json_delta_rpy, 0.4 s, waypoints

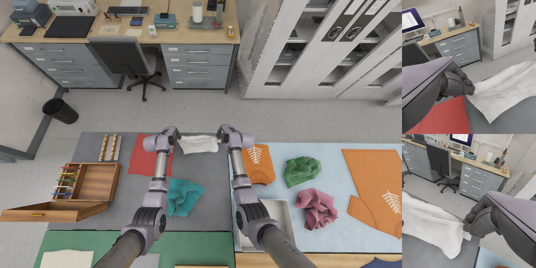R 578 -115 940, -2 38 -93, 100 5 0, 0, tips 14 38 124, 21 50 126, 5 53 123, -12 43 56, -28 40 51. L 577 113 938, -2 -37 -93, -100 6 0, 0, tips 12 -44 125, 21 -49 125, 5 -56 125, -12 -43 56, -28 -40 51. Base. Camera 220 -2 1772, 41 -1 -91, -3 -100 0

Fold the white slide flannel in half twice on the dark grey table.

{"right": {"position": {"x": 6.9, "y": -2.3, "z": 19.9}, "thumb": {"thumb_x": 4.9, "thumb_y": 27.9, "thumb_z": -13.1}, "index": {"index_x": -1.0, "index_y": -16.1, "index_z": -7.2}, "middle": {"middle_x": 0.0, "middle_y": -7.6, "middle_z": -3.9}, "ring": {"ring_x": 0.2, "ring_y": -0.5, "ring_z": 0.1}, "little": {"little_x": 0.4, "little_y": -0.7, "little_z": 0.6}}, "left": {"position": {"x": 6.4, "y": 1.6, "z": 19.4}, "thumb": {"thumb_x": 6.5, "thumb_y": -31.7, "thumb_z": -14.5}, "index": {"index_x": -0.9, "index_y": 15.3, "index_z": -6.6}, "middle": {"middle_x": 0.0, "middle_y": 13.0, "middle_z": -6.3}, "ring": {"ring_x": 0.2, "ring_y": 0.8, "ring_z": 0.6}, "little": {"little_x": 0.2, "little_y": -0.1, "little_z": -0.1}}, "base": {"forward": 0.1, "left": 0.0, "turn_left": 0.0}}
